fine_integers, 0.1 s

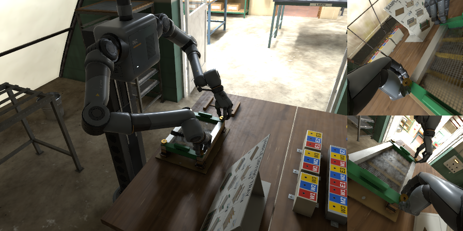R 464 -145 101, 1 -1 -100, 3 100 -1, 18, tips 16 29 123, 25 64 124, 6 63 124, -13 42 57. L 465 148 102, -1 2 -100, -88 48 1, 18, tips 15 -30 123, 25 -66 125, 6 -63 123, -13 -41 57. Base. Camera 795 -932 893, -41 71 -57, 88 46 -6
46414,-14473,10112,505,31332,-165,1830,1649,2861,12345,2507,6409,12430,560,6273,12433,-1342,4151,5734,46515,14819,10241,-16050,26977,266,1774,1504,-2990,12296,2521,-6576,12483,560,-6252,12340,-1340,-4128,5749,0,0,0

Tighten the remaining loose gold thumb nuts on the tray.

46427,-14466,10096,6748,30628,-52,337,2048,5559,11344,2407,5105,12021,560,5060,11927,-1338,4220,5677,46420,14910,10227,-10506,29673,204,308,2104,-5790,11196,2422,-4872,11937,560,-5252,11940,-1325,-4134,5731,-6,0,2
